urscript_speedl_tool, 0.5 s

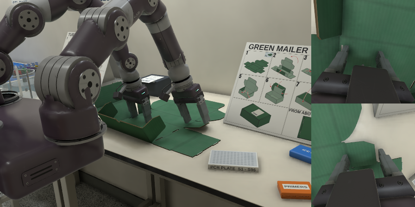R 115 414 1050, 31 95 2, 69 -21 -69, 73. L -81 431 1150, 14 98 14, 69 0 -72, 69. Base. Camera 448, -2 32 95, 100 6 0

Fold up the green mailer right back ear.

speedl(in_tool([-0.004, -0.002, 0.028, 0.52, 0.00, 0.12]), a=5) # right
rq_move(58) # right
speedl(in_tool([0.000, 0.000, 0.000, 0.00, 0.00, 0.00]), a=5) # left
rq_move(66) # left
set_base([0.000, 0.000, 0.000])
